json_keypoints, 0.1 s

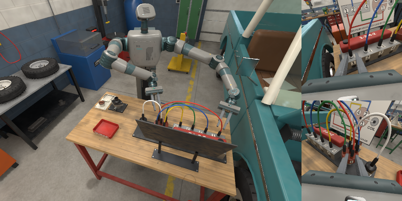R 664 91 176, 86 15 -49, 18 -98 0, 28. L 805 509 142, 72 -49 -48, -57 -82 -1, 29. Base. Camera 1394 21 915, -74 2 -67, 3 100 0
{"right": {"points": [560.9, 72.3, 233.9, 659.9, 114.3, 175.5, 668.4, 67.4, 175.6]}, "left": {"points": [718.6, 568.1, 199.8, 791.7, 488.8, 141.9, 819.2, 528.8, 142.2]}, "base": [0.0, 0.0, 0.000]}

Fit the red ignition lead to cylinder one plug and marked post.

{"right": {"points": [522.7, 77.0, 275.2, 621.8, 118.6, 216.6, 630.2, 71.6, 216.9]}, "left": {"points": [677.1, 550.5, 236.2, 749.8, 470.7, 178.4, 777.5, 510.6, 178.6]}, "base": [-0.1, 0.1, 0.000]}
